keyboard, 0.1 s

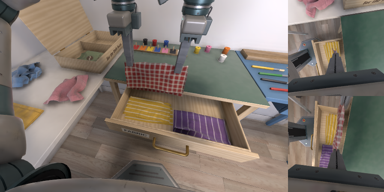R 125 230 328, 0 100 0, 24 0 97, 2. L -54 229 373, 0 100 0, 24 0 97, 2. Base. Camera 1193, 0 76 65, 100 0 0

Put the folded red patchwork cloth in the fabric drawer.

R> a1 f1 s2 x2 L> a1 f1 s1 x2
